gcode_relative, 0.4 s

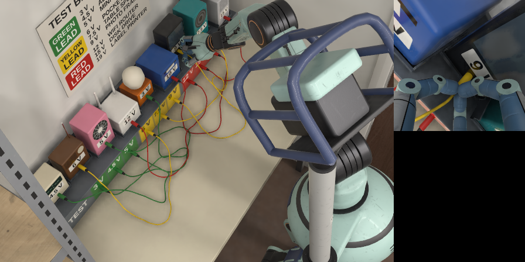R 642 -226 109, 74 10 -66, 35 -91 24, 2, tips 0 -9 133, 5 4 130, -9 6 134. Base. Camera -158 716 1541, 34 -41 -84, -83 -55 -7

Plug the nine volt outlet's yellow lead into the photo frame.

G91 G1 X-0.5 Y-0.1 Z-0.4 A0.0 B0.0 C0.0 S23.0
M100 (thumb) 0.0 -13.5 3.4
M100 (index) 10.9 7.1 3.9
M100 (middle) -14.0 7.9 4.1
